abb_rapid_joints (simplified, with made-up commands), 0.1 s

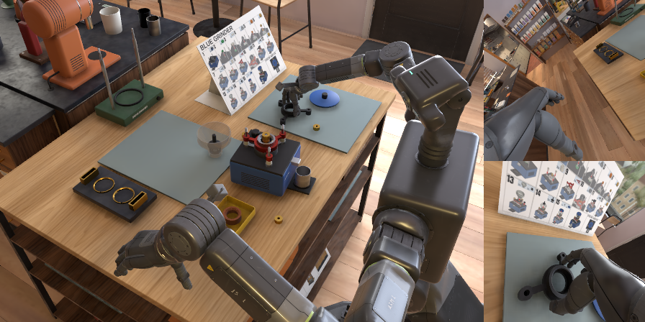R joints 97 65 -120 75 60 -50 76, 538 -559 42, 0 0 -100, 69 -73 0, 76, tips 15 1 124, 24 92 126, 6 93 125, -10 41 66, -21 39 60. L joints 11 109 19 94 106 -78 9, 398 486 409, 0 0 -100, -100 0 0, 96, tips 15 12 123, 21 -106 124, 4 -106 125, -13 -107 122, -28 -104 102. Torso joints 297. Base. Camera 27 858 1142, 34 -65 -68, -90 -44 -2
T_ROB_R: MoveAbsJ [96.9,64.5,-120.1,74.8,59.5,-49.5,76.4], v10, fine, tool0;
T_ROB_R: g_MoveTo 75.8;
T_ROB_R: Set_thumb [14.6,1.4,124.2];
T_ROB_R: Set_index [24.1,91.9,125.7];
T_ROB_R: Set_middle [6.1,92.6,125.4];
T_ROB_R: Set_ring [-9.8,40.6,66.1];
T_ROB_R: Set_little [-21.5,38.7,59.7];
T_ROB_L: MoveAbsJ [10.8,108.8,18.7,93.6,106.0,-78.3,9.5], v10, fine, tool0;
T_ROB_L: g_MoveTo 96.0;
T_ROB_L: Set_thumb [15.0,12.0,123.1];
T_ROB_L: Set_index [21.1,-105.6,124.2];
T_ROB_L: Set_middle [4.0,-106.2,125.3];
T_ROB_L: Set_ring [-12.6,-106.9,121.5];
T_ROB_L: Set_little [-28.2,-104.4,102.2];
Set_torso [296.7];
Set_base [0.0,0.0,0.0];

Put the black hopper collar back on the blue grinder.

T_ROB_R: MoveAbsJ [96.9,64.6,-120.1,74.8,59.6,-49.4,76.1], v10, fine, tool0;
T_ROB_R: g_MoveTo 63.1;
T_ROB_R: Set_thumb [14.7,10.4,124.2];
T_ROB_R: Set_index [24.1,84.9,125.7];
T_ROB_R: Set_middle [6.1,84.6,125.5];
T_ROB_R: Set_ring [-9.9,40.9,66.0];
T_ROB_R: Set_little [-21.3,38.6,59.8];
